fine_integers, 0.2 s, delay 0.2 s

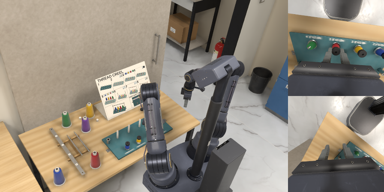R 386 -333 180, 0 0 -100, -65 76 0, 44. L 403 -49 67, 0 1 -100, -3 100 1, 26. Base. Camera -525 847 1436, 58 -51 -64, -62 -78 7
38625,-33253,18043,10801,-29479,-11,4377,40305,-4860,6747,-449,31410,88,2633,0,0,0

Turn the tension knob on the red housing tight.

38632,-33244,18064,10803,-29474,6,4377,40296,-4861,6779,12321,28976,38,1222,-6,2,0
